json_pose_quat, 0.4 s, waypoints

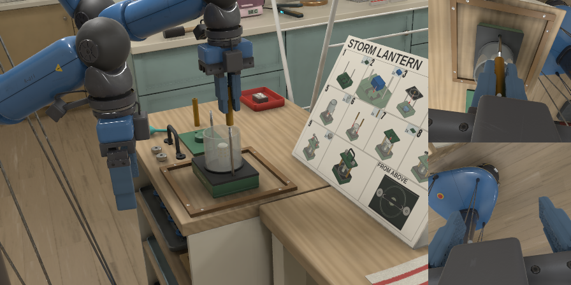R 312 -334 160, 1 0 -100, 0 -100 0, 94. L 503 -110 194, 0 0 -100, -97 -25 0, 14. Base. Camera 404 -1068 539, 6 91 -40, 99 -10 -8
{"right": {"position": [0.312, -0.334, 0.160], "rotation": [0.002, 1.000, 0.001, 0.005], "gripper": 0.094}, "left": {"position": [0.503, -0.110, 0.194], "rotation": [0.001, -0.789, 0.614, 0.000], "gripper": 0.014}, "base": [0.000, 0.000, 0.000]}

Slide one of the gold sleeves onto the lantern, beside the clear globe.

{"left": {"position": [0.503, -0.110, 0.186], "gripper": 0.000}}
